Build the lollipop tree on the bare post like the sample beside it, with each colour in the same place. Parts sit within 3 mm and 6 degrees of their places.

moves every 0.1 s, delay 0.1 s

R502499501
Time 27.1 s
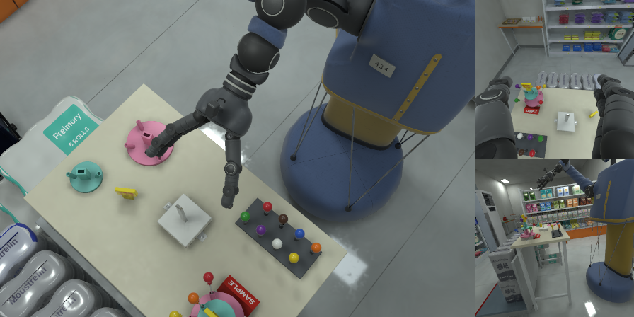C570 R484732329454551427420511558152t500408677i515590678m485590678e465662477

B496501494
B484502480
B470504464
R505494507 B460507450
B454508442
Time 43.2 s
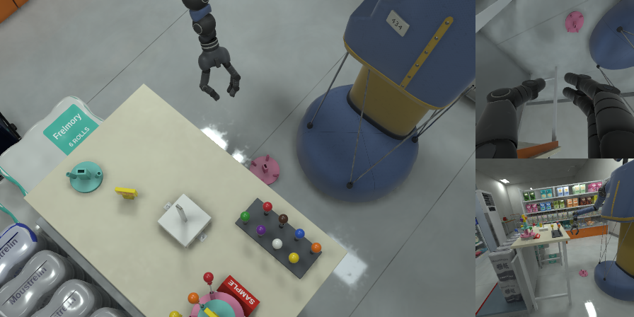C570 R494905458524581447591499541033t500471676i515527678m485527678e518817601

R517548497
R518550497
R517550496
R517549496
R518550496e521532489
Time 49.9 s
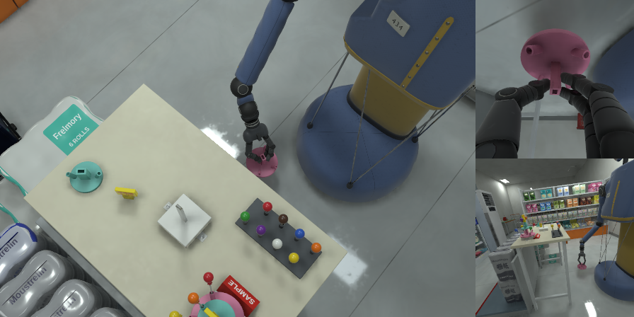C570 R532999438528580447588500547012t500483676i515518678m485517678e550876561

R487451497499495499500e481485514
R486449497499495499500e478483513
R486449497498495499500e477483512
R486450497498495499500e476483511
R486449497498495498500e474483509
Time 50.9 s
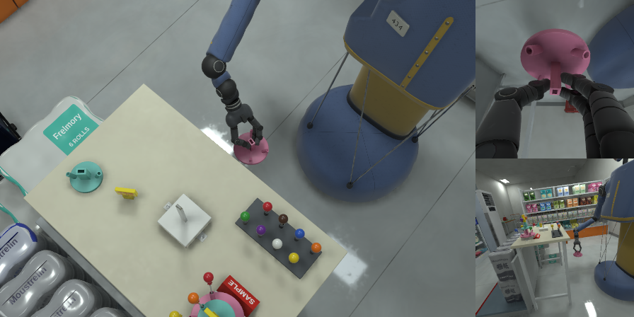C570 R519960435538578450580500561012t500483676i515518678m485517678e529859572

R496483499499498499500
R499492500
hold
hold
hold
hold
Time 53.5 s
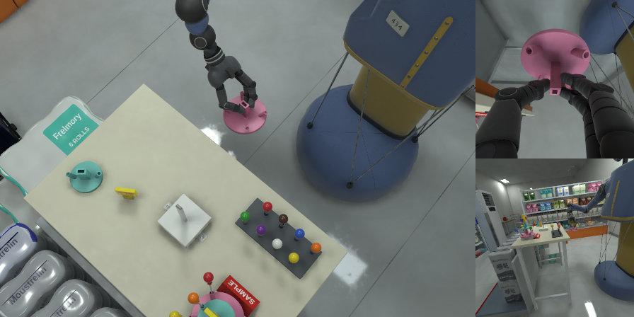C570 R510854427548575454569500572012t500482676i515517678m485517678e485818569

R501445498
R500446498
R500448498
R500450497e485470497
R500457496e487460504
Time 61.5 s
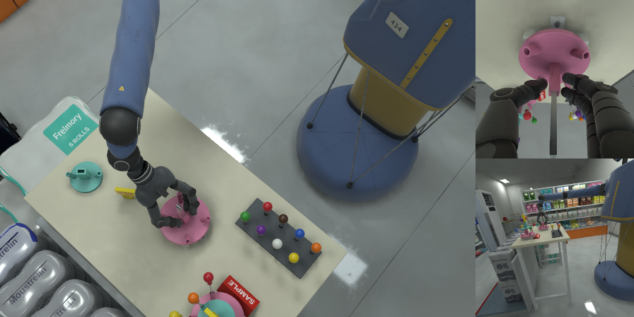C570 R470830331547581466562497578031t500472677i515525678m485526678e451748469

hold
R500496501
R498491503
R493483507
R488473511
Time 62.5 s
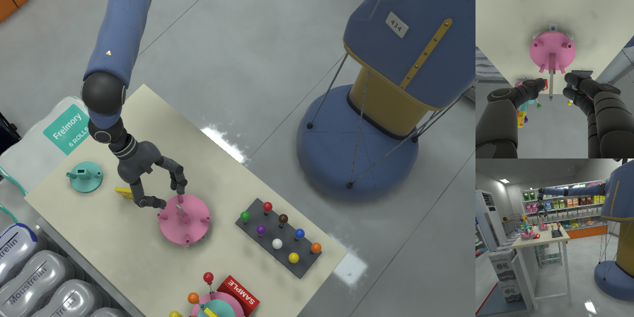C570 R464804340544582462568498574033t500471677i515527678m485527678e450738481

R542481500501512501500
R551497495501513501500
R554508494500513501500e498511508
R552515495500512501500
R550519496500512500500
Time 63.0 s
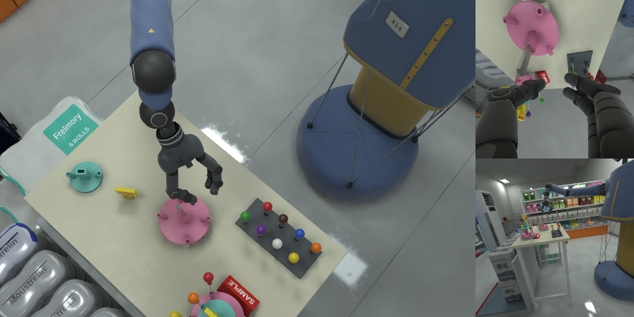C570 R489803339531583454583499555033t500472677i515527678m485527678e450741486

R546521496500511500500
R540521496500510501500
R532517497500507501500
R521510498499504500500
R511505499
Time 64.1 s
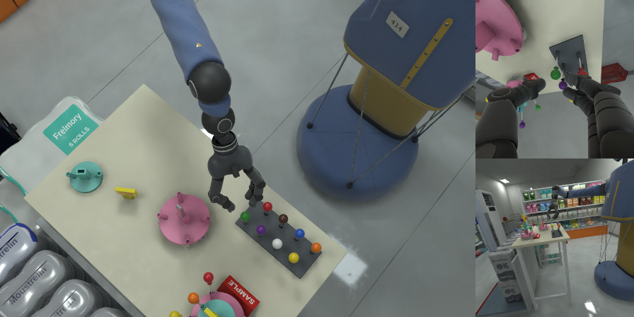C570 R509814337522584449592500540033t500472677i515527678m485527678e449747480

R503506496
R505513493
R506517490
R506517489
R505515490
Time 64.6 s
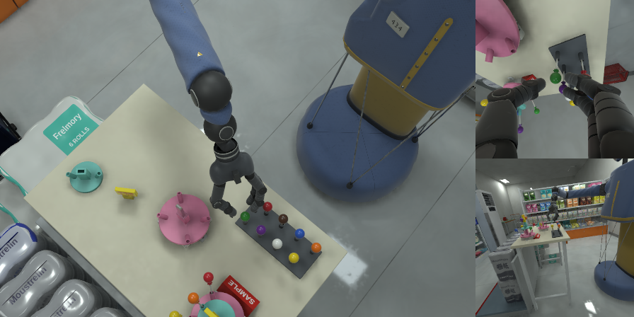C570 R511821333522584450592500540033t500472677i515527678m485527678e450750475

R504511493
R504507496
R503503498
hold
hold
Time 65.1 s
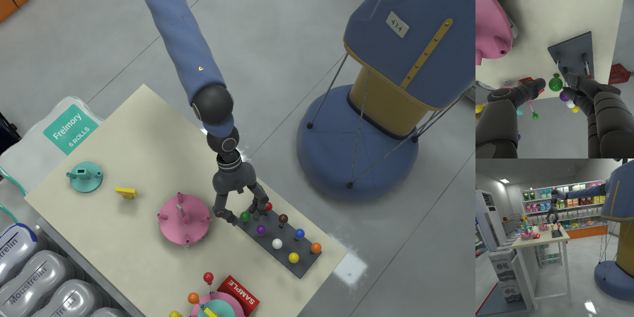C570 R512826330522584450592500540033t500472677i515527678m485527678e450753473

Rt500504500i500496500m500496500
Rt500505500m500495500
Rt500505500i500496500
Rt500505500i500496500m500495500
Rt500505500i500496500m500495500
Rt500505500i500496500m500495500
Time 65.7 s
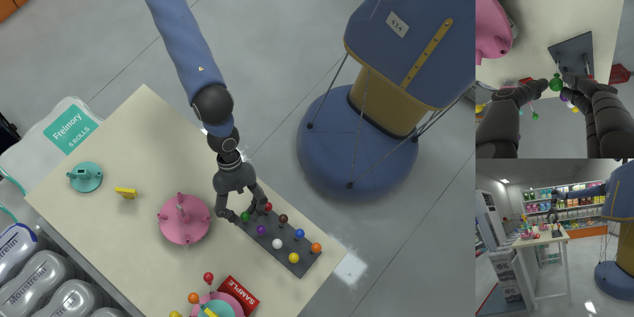C570 R512826330522584449592500540020t500478677i515522678m485521678e450753473

Rt500501500i500501500m500495500
Rt500501500i500499500m500499500
Rt500512495i500491497m500492497
Rt500522490i500483494m500485493
R502498500
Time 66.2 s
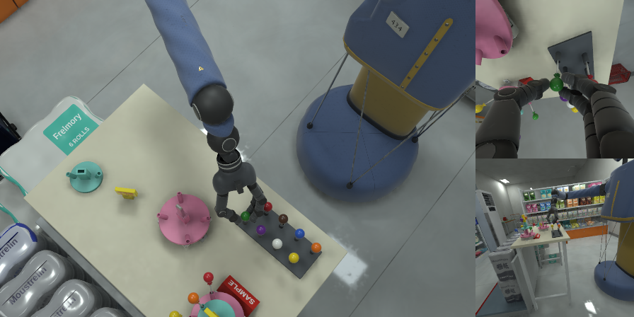C570 R512826330522584449592500540015t500481676i515521678m485518678e450753473

R502493500i500484494m500485494
R501487500i500483494
R500478500500500502500t500520491m500485494e501486500
R499473500500500506500m500484494
R497477499500501511500t500523490i500480493m500482493
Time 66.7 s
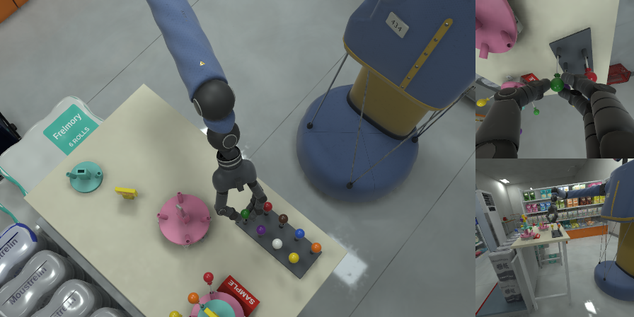C570 R511818330518584449592504540014t500482676i515520678m485517677e451746472

R495487499501501516500t500524489i500480492
R494493499502501518500t500525488i500479492m500481492
R494496499501502518500t500527487i500477491m500479491
R493498500501502518500
R493499500501502518500e509481476
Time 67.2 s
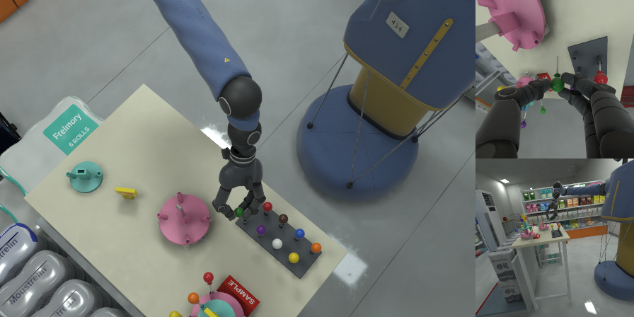C570 R507814330493586450588529538013t500483676i515520678m485517677e453737464

R495499499501501518500t500526487e512472475
R496500499501501516500e514467476
R497499500501501512500e513472481
R498498500501501508500e509481487
R500499500500501504500
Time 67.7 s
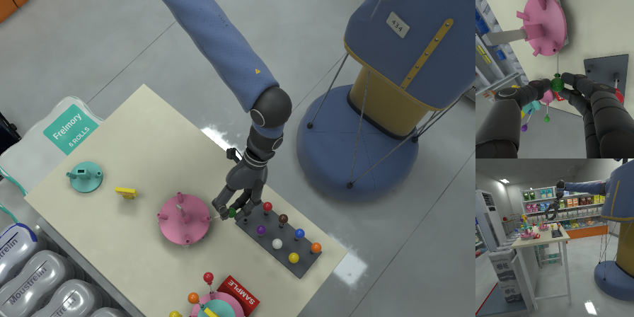C570 R502814329469581451577552537013t500483675i515520678m485517677e461720451

hold
hold
R501498500
hold
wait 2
R499501500500500501500
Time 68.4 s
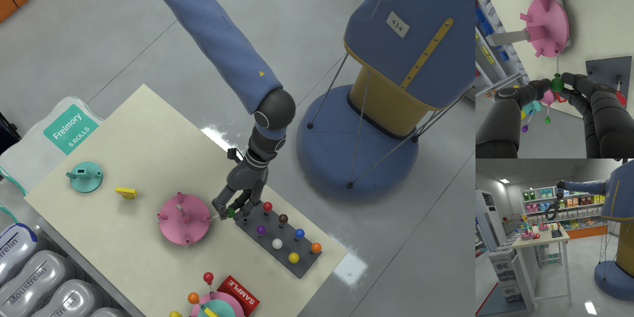C570 R502815329467581451577553536013t500483675i515520678m485517677e461720450

R496504501
R494506501
R493507500
R494508500
R496508501
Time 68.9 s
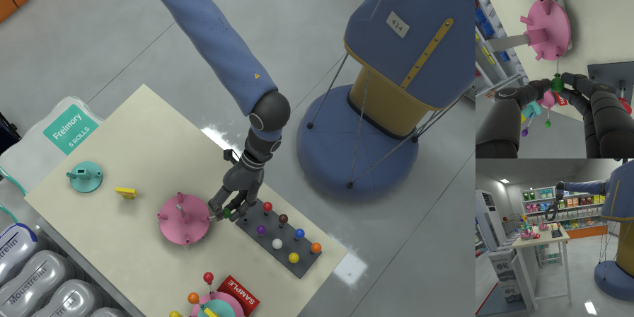C570 R499817329467580451577553536013t500483675i515520678m485517677e460722451

R496507501
R496506500
R497505500e498504504
R498503500
R500500500
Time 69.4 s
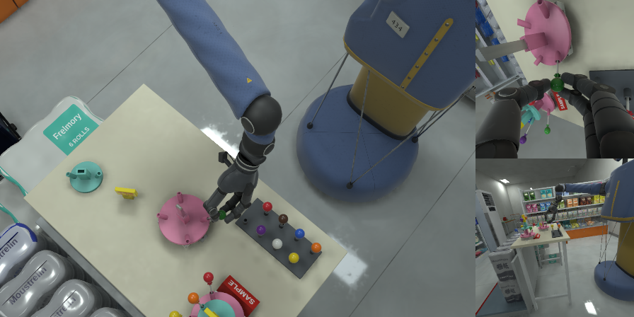C570 R496822330467581451576553536013t500483675i515520678m485517677e459725453

hold
hold
Rt500513495i500488496m500489496
Rt500499500i500499500m500499500
Rt500499500i500501500m500501500
Rt500498500i500503500m500503500
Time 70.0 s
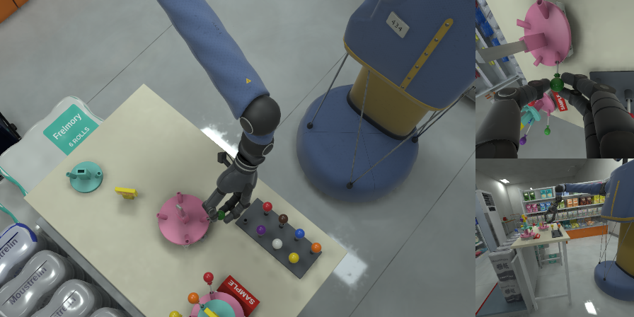C570 R496822330467580451576553536016t500481676i515521678m485517678e459725453

Rt500498500i500504500m500504500
Rt500493500i500506500m500508500
Rt500492500i500506500m500508500
Rt500494500i500503500m500506500
Ri500500499m500502500
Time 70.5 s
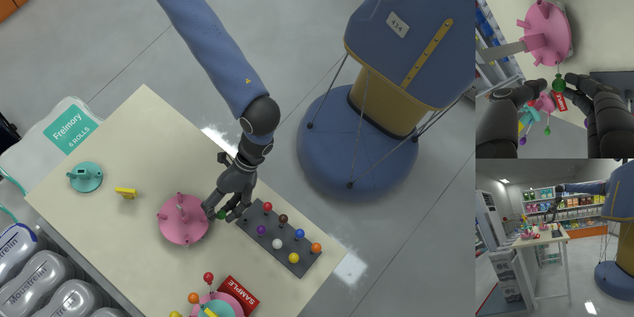C570 R495822330467580451576553536031t500473676i515528678m485526678e459726453

Ri500499500
R503496502
R505491505
R512484507500501498500
R523477508500502495500
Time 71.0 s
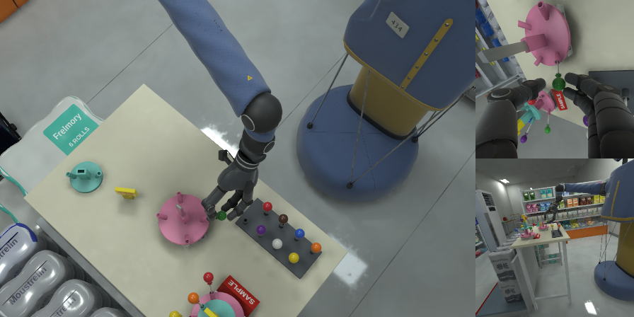C570 R498819331468581451577553535033t500472676i515527678m485527678e459723454

R535476505499504491500
R544479498497506486500
R548486493497507484500e503497492
R549493492497507483500e502503490
R550498492497507482500e500511490
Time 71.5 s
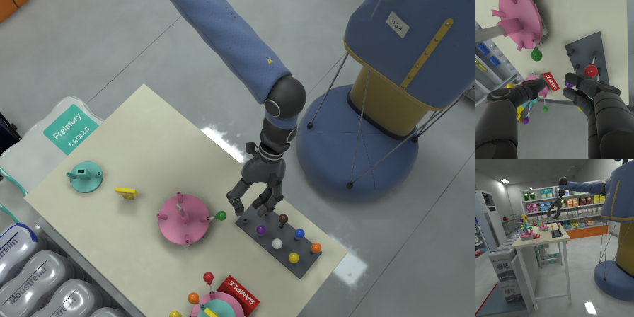C570 R520810331483585450591533524033t500472676i515527678m485527678e462719449

R549503492497507482500e498517490
R547506492496506483500e498520491
R545508493496506484500e497522492
R536507494497505486500e497520495
R526506496498503490500e497518497
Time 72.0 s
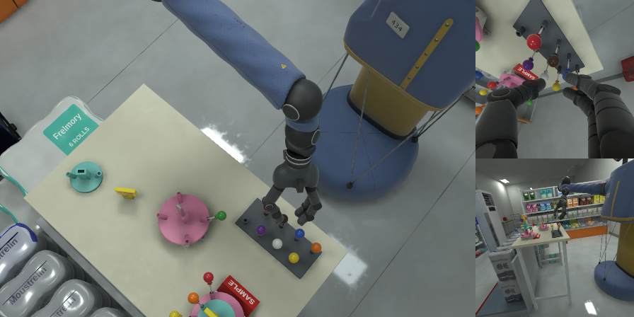C570 R544813327502584446599505511033t500472676i515527678m485527678e462727443

R514503498499501495500
R506500500
hold
hold
hold
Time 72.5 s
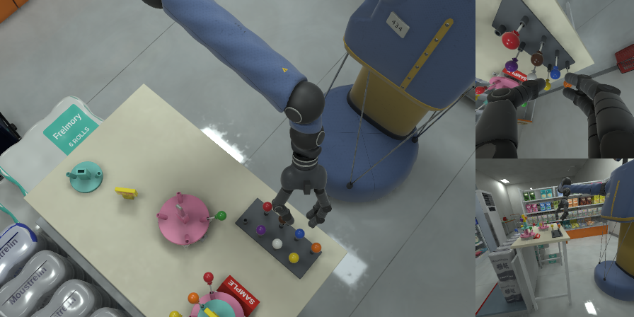C570 R548814327505584446600501510033t500472676i515527678m485527678e462729442

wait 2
R502503498500501500500
R502507496
R501513492
R501518490
R502519490499500499500
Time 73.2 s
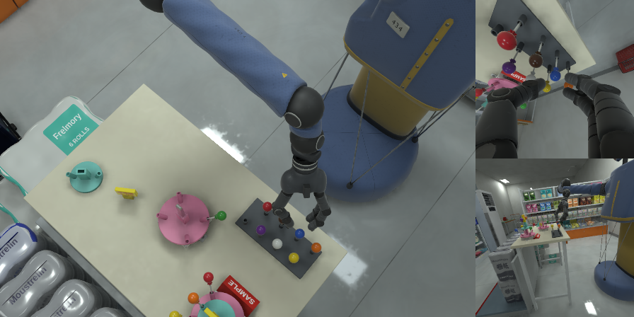C570 R548819324505584446600500509033t500472676i515527678m485527678e462734439

R502515490
R501511493
R502507495
hold
R502500499
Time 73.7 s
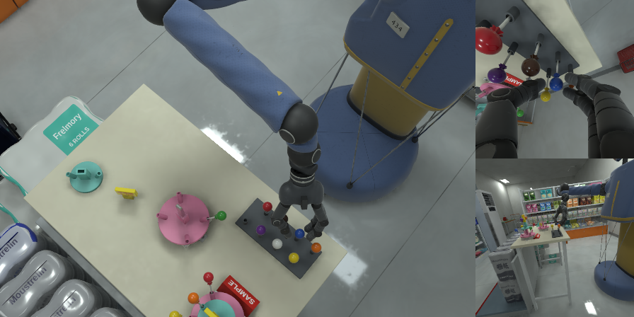C570 R548826320505583445600500509033t500472676i515527678m485527678e462739436

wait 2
Rt500504500i500495500m500496500
hold
Ri500495500
Rt500504500i500495500m500496500
Rt500504500i500495500m500496500
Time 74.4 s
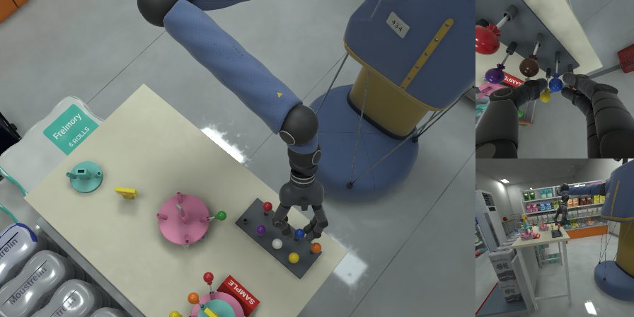C570 R548826320505583445600500509025t500475676i515523678m485523678e462739436

Ri500495500
Rt500501500i500499500m500496500
Rt500499500m500496500
Rm500496500
Rt500505498i500495498m500498499
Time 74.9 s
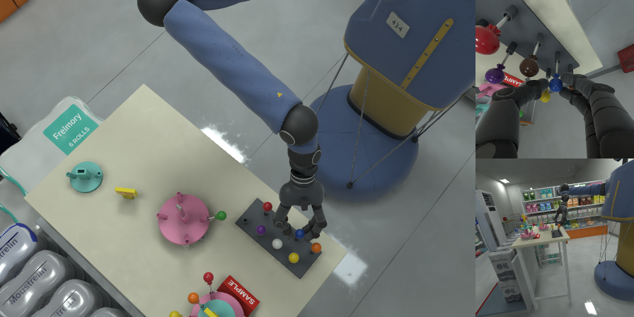C570 R548826320505583445600500509020t500477676i515520678m485519678e462739436

Rt500517494i500487495m500491496
Rt500519493i500486495m500490496
R501496500t500518493i500485495m500488495
R502491500t500519492i500484494m500486495
R501482500t500519492i500483494e502487502
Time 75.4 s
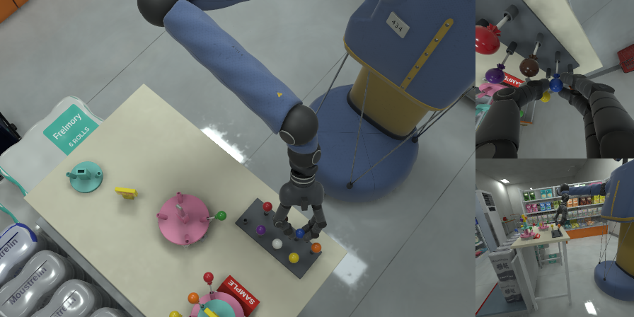C570 R548825320505583445600500509015t500480676i515518678m485517677e462738437

R500472500501501501500t500520491i500482493m500485494
R496464499502501501500
R489462497503502501500t500521491m500485494
R480463494505504502500i500481493m500484494
R473466492507505503500t500522490e510469498
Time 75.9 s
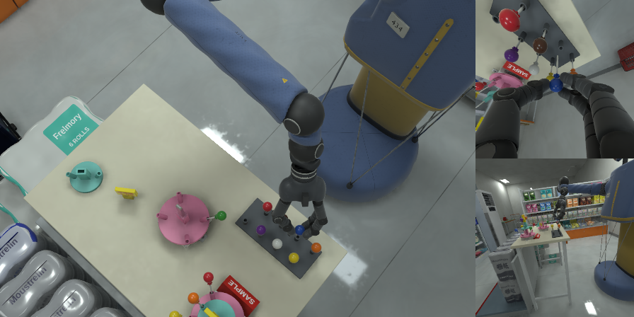C570 R545811319503585447600500507014t500480676i515518678m485517677e464728438

R468469490508506504500t500525488i500478491m500481492
R464471490509508505500t500527487i500477490m500480491
R460478489511509505500e519465487
R457487487512509506500t500526487e528451486
R455496486511509506500e535447482
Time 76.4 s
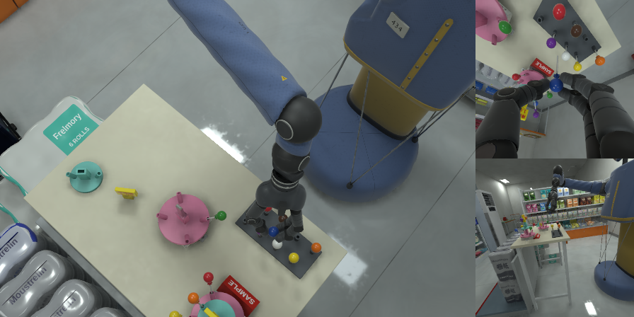C570 R526796314492592461600507495014t500481675i515518678m485517677e471710435

R454505486511509506500e539452477
R454512487511509506500e536471470
R455517487511509506500e527495465
R457522487510508506500e520511462
R459527488510508506500e520517460
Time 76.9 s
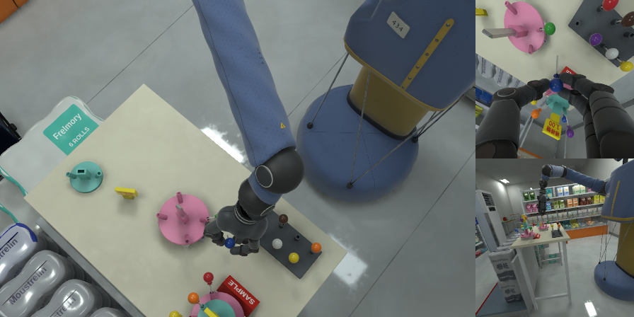C570 R500800306478596484596519482014t500481675i515518678m485517677e490691421

R463528490509507506500e527512459
R469524491508506506500e527512462
R478517493506505504500e518516470
R485513496503503503500
R492508498502501502500
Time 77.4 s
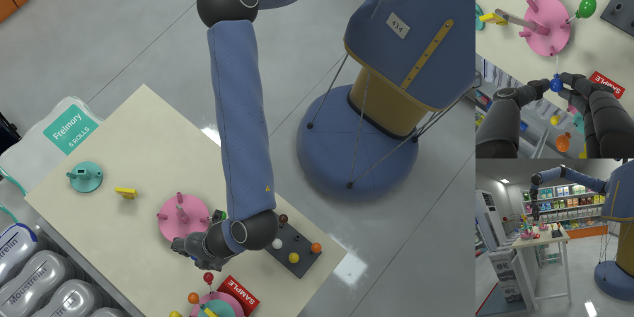C570 R479813301469595504591531473014t500481675i515518678m485517677e502698402

R498503500
R502500500500500501500
hold
hold
hold
